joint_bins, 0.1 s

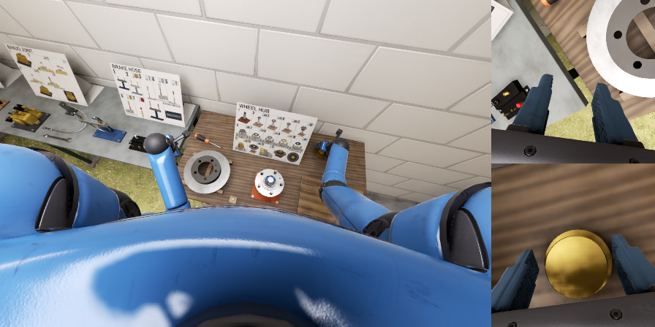R joints 25 23 50 10 -47 159, 613 -429 38, 46 -8 -88, -16 -99 0, 81. L joints 21 -8 129 0 -97 100, 425 350 246, 39 16 -91, -77 -48 -41, 44. Torso joints 823. Base. Camera 89 5 917, 40 3 -92, 8 -100 0

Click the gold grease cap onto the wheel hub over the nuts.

128 130 122 129 132 127 219 128 128 128 128 128 128 120 128 128 128 128
